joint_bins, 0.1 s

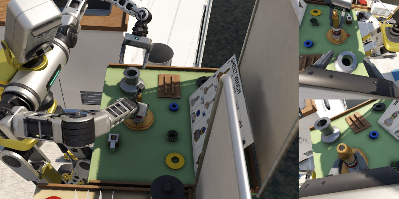R joints 113 12 -125 105 -51 13 -25, 392 115 82, 4 71 -70, 100 -6 0, 40. L joints 16 104 -23 115 -34 70 -87, 316 292 140, -4 -71 -71, -100 5 0, 92. Torso joints 404. Base. Camera 637 -815 1184, -14 66 -74, 97 25 3

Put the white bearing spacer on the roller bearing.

128 128 128 128 128 128 128 134 128 128 128 128 128 128 128 214 128 128 128 128
